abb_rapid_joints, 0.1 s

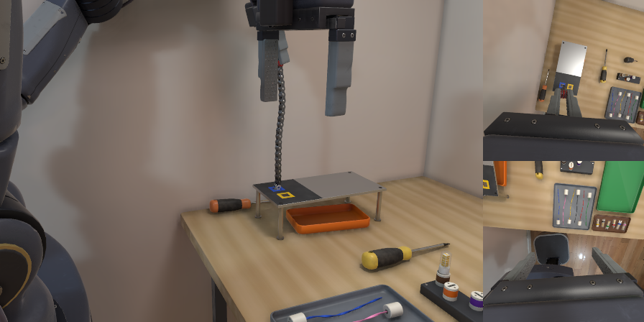R joints -21 10 -3 89 -19 88 19, 409 -194 342, 0 0 -100, 0 -100 0, 110. L joints -3 44 32 41 -44 90 -164, 642 162 365, 28 -5 -96, -6 -100 3, 11. Torso joints 508. Camera 106 -575 410, 49 82 -28, 86 -51 -1
T_ROB_R: MoveAbsJ [-20.8,9.5,-3.3,89.1,-18.6,87.7,19.3], vmax, fine, tool0;
T_ROB_R: g_MoveTo 110.0;
T_ROB_L: MoveAbsJ [-3.2,43.8,31.6,41.2,-43.5,89.8,-164.0], vmax, fine, tool0;
T_ROB_L: g_MoveTo 11.1;
Set_torso [507.9];

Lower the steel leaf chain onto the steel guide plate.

T_ROB_L: MoveAbsJ [-3.3,45.7,31.1,39.5,-43.5,91.5,-164.7], vmax, fine, tool0;
T_ROB_L: g_MoveTo 0.0;
